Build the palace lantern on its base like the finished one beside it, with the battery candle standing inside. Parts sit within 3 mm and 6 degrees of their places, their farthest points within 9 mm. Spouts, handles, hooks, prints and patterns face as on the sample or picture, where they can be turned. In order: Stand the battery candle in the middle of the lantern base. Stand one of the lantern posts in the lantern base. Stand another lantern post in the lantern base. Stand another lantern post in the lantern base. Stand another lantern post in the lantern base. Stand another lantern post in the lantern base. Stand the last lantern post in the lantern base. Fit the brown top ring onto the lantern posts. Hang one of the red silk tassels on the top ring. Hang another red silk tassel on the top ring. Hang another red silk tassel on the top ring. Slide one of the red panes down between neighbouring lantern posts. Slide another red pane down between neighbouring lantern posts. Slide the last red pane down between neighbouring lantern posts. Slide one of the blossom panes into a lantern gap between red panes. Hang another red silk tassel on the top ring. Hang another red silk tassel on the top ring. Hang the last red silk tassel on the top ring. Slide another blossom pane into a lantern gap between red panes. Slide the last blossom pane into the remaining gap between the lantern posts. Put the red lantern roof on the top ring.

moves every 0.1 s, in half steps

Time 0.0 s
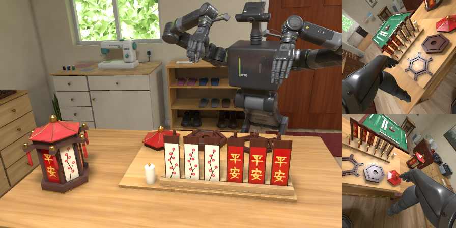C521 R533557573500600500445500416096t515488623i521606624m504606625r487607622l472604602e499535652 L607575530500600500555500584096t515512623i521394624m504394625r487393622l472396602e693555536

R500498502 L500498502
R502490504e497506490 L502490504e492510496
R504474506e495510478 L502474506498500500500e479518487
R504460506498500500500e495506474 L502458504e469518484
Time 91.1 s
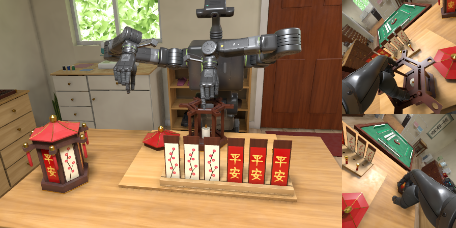C521 R454573513498600494480494402019t515523624i515571626m507543574r490540566l478539560e423549606 L530595520499600499521501598063t514507624i515401625m506456574r490460566l479461559e612538524

L504508502i501498500
R502498500 L504504502
L504502502
L504498502
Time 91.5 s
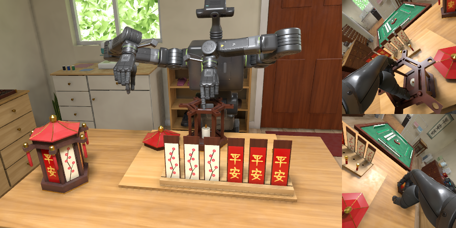C521 R454574513498600494480494402019t515523624i515571626m507543574r490540566l478539560e423549606 L530594520500600500521500598064t515507625i515399625m506456574r490460566l479461559e612538524

L504488502t501501500
L504476502
L504464502
L502460502t499500500
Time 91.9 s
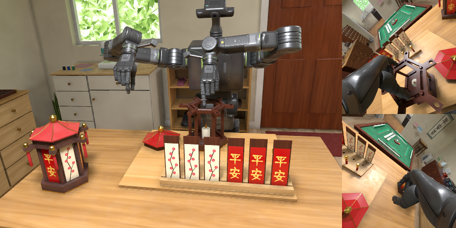C521 R454574513498600494480494402019t515523624i515571626m507543574r490540566l478539560e423549606 L530589520500600499521501598065t516508624i515399625m506456574r490460566l479461559e612536524

L502470502
hold
hold
hold
hold
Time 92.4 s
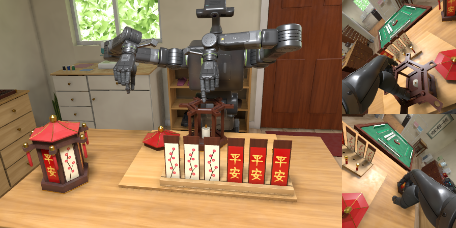C521 R454574513498600494480494402019t515523624i515571626m507543574r490540566l478539560e423549606 L530587520500600499521501598065t515507624i515399625m506456574r490460566l479461559e613535525

L513486491t500498500i500503500
L525474475t500493500i500508500e530492506
L547478448498500500500t500489500i500512500e554496507
L566494427t500490500i500512500
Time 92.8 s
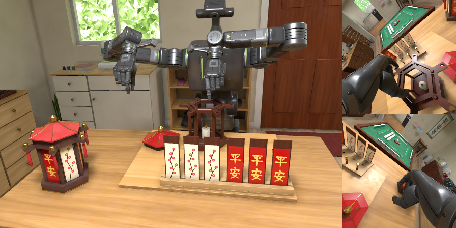C521 R454574513499600494480494402019t515523624i515571626m507543574r490540566l478539560e423549606 L536584513500600498521502598050t515498625i515410625m506456574r490460566l479461559e619534526

L577504414498500502500t500490500i500512500
L581510412498500502500t500490500i500512500
L579516412t500490500i500512500
L577522416496500500500t500491500i500511500e563532511
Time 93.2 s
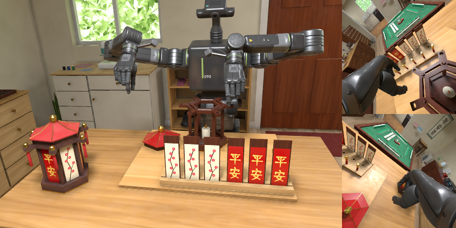C521 R455573513498600494480494402019t515523624i515571626m507543574r490540566l478539560e423549606 L552587494499600498521502598030t515486625i515425626m506456574r490460566l479461559e635541527

L575532416t500491500i500505500e561532513
L574540418t500491500i500503500e553534513
L574544418498498502500t500497499i500507499
L574544420496498502500i499502500
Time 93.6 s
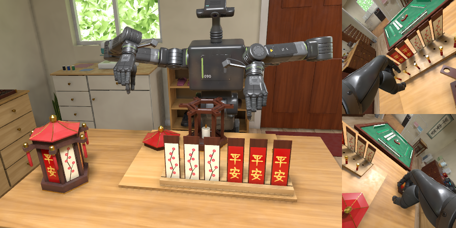C521 R454574513498600494480494402019t515523624i515571626m507543574r490540566l478539560e423549606 L566595477499600496520504598019t515478624i516432625m506456574r490460566l479461559e646548529

L574542418t500497499i500502499
L570546420t500498500i500498500
L562554431498500500500
L551562445e512528503
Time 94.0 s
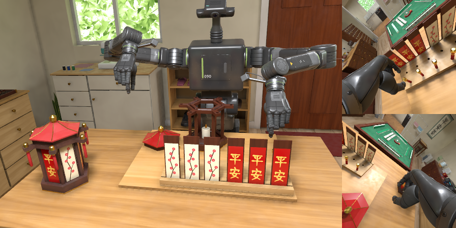C521 R455573513498600494480494402019t515523624i515571626m507543574r490540566l478539560e423549606 L580606461499600495520505598018t515477624i516431625m506456574r490460566l479461559e652556531

L530558468
L515546487
L502524500
L502508504498500500500
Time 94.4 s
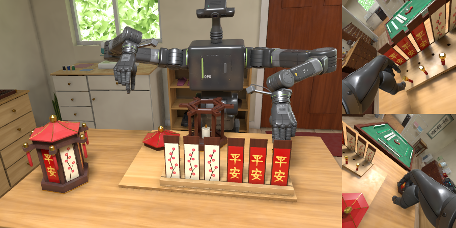C521 R455573513498600494480494402019t515523624i515571626m507543574r490540566l478539560e423549606 L583614458499600495520506598018t515477624i516431625m506456574r490460566l479461560e653560531

L500498504
hold
L500500500t500498500i500502500
L498508500t500496500i500504500
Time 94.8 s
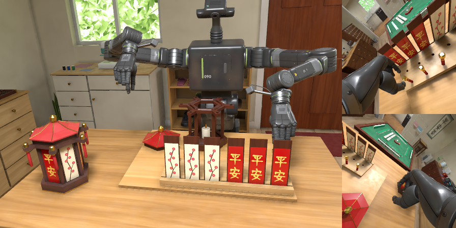C521 R455573513498600494480494402019t515523624i515571626m507543574r490540566l478539560e423549606 L582614458499600494520506598016t515476624i516432625m506456574r490460566l479461560e653560531

L498518502t500496500
L498522502t500496500i500504500
L500518502t500497500i500504500
L500510502t500497500i500504500
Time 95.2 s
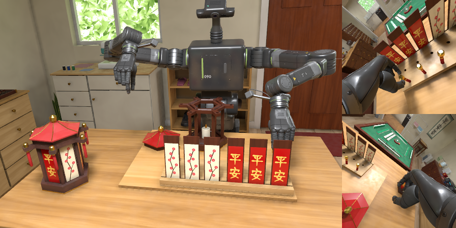C521 R455574513498600494480494402019t515523624i515571626m507543574r490540566l478539560e423549606 L582619458499600494520506598009t515471624i516437625m506456574r490460566l479461560e652562530

Lt500497500i500504500
Lt500497500i500504500
Lt499497500i500504500
Lt499499500
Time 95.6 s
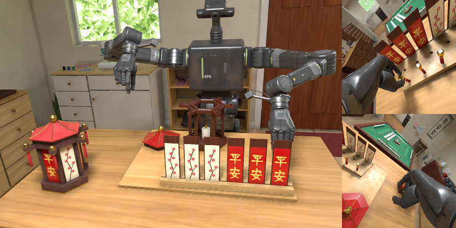C521 R455573513498600494480494402019t515523624i515571626m507543574r490540566l478539560e423549606 L582619458499600494520506598005t515469624i516440626m506456574r490460566l479461560e652562530

L502494502t500497499i500504499
L502478502t501493498i501506498m500500497r500500497l500500498
L502458504l501500497
L495438516t501492498i501507498m500500497r500500497e502470504
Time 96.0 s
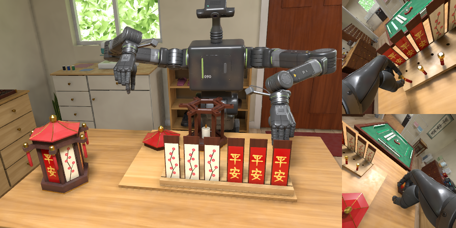C521 R455574513498600494480494402019t515523624i515571626m507543574r490540566l478539560e423549606 L582614458499600494520506598004t515468624i516441625m506456571r490460563l479461557e653561531

L488430531m500500497r500500497l501499497e506462508
L477424555t501492498m500500497
L470430577i501508498m500500497r500500497l500500498
L463430586t501491498i501508497m500500497r500500497l500500498
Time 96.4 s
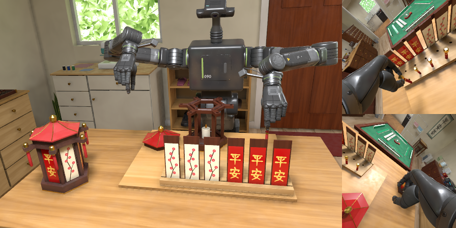C521 R455573513498600494480494402019t515523624i515571626m507543574r490540566l478539560e423549606 L577599470499600494520506598004t515468624i516442626m507456568r491460560l479461554e654553532

L463430588t501490498i501509497m500500497l500500498
L463430588m500500497r499499498l500499498
L463430588m500500497e490454505
L463430588r500499498l500499499
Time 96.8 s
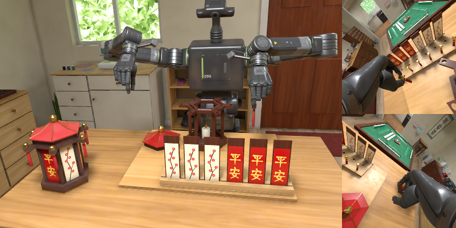C521 R455573513498600494480494402019t515523624i515571626m507543574r490540566l478539560e423549606 L569585488499600493520507598004t515467625i516441625m507456564r490459558l479460552e653546534

L463430588
L463432590t502490497i502510497m500499499r500499499l500499499
L463434590
L461450596e462448504
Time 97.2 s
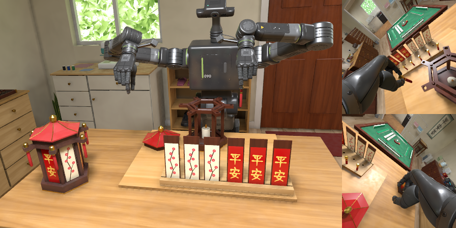C521 R454574513498600494480494402019t515523624i515571626m507543574r490540566l478539560e423549606 L562572506499600493520507598004t516467624i516441626m507455563r490458556l478459551e648536534

L459468602r500498499e456448504
L456484608e446450501
L456492606e440454499
L456498604500500502500e432454502
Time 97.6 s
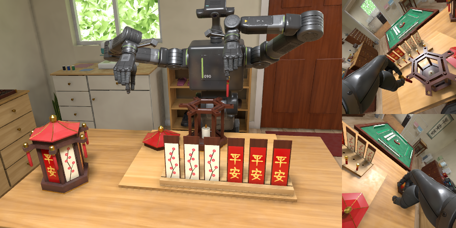C521 R454573513498600494480494402019t515523624i515571626m507543574r490540566l478539560e423549606 L553569527499600493520507598004t516467624i516441626m507455563r490457556l478458551e637526535

L461502594
L475512565
L488522535
L499518514
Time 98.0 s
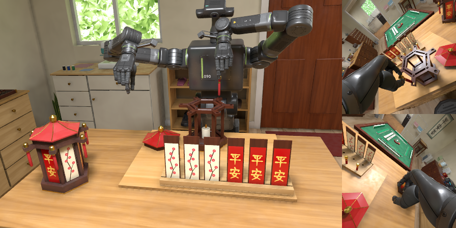C521 R454574513499600494480494402019t515523624i515571626m507543574r490540566l478539560e423549606 L547572539498600493520507598004t516467624i516441626m507455563r490457556l478458551e626520535

L502506504502500500500
hold
hold
L500502500500500498500
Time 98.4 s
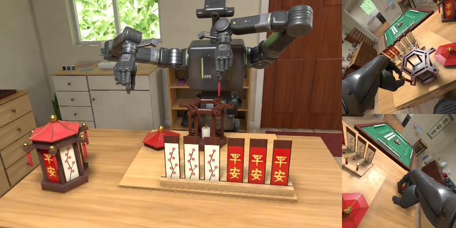C521 R454573513498600494480494402019t515523624i515571626m507543574r490540566l478539560e423549606 L547573539499600494520506598004t516467624i516441626m507455563r490457556l478458551e626520535

L500506500502500498500
L502510500
L504510500
L504510502
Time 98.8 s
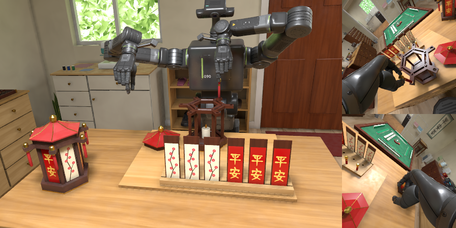C521 R454574513498600494480494402019t515523624i515571626m507543574r490540566l478539560e423549606 L547575539500600495520505598004t516467624i516441626m507455563r490457556l478458551e625521534

L502510502
hold
hold
hold
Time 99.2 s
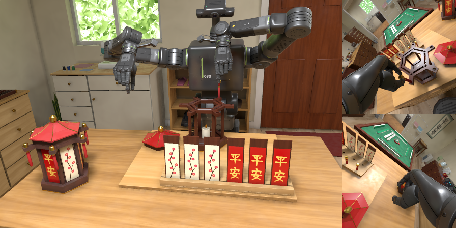C521 R454574513498600494480494402019t515523624i515571626m507543574r490540566l478539560e423549606 L547576539499600495520505598004t516467624i516441626m507455563r490457556l478458551e625522533

L504520502
L504542502
L502562500
L502568500
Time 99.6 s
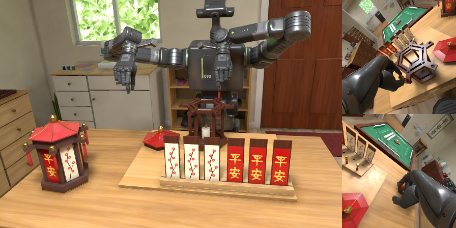C521 R454574513498600494480494402019t515523624i515571626m507543574r490540566l478539560e423549606 L547586539500600495520505598004t516467624i516441626m507455563r490457556l478458551e623525531

L502560500e481522485
L502544502
L502520502498500500500
hold
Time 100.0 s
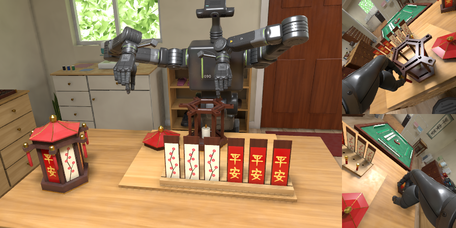C521 R454574513498600494480494402019t515523624i515571626m507543574r490540566l478539560e423549606 L547594539500600494520506598004t516467624i516441626m507455563r490457556l478458551e620529529

hold
L504500502t501493498i500507498
Lt500498499i500502499
Lt500501500i500499500
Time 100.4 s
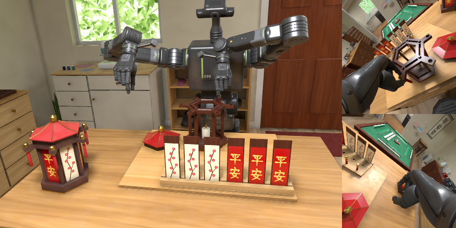C521 R454574513498600494480494402019t515523624i515571626m507543574r490540566l478539560e423549606 L547594539500600494520506598005t516468624i516441626m507455563r490457556l478458551e620528529

L502500500t500501500
L502498500t500502500i500498500
L502492500t500502500i500498500
L502474502t500505500i499493500m500500502r500501501l500501501
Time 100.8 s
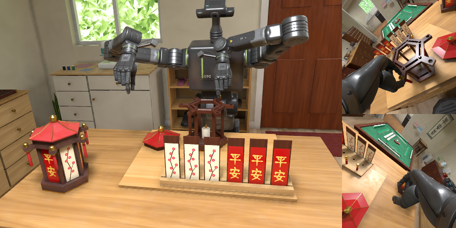C521 R454574513498600494480494402019t515523624i515571626m507543574r490540566l478539560e423549606 L547593539500600494520506598009t515470624i516438626m507455563r490457556l478459551e620528529

L504456496t500507500i499491500m500499504r500501502l501502503
L510450470m500500505r500502506l501502505
L517458441t500503500m500502507r500501504l500500504
L525476413r500501507l500500503
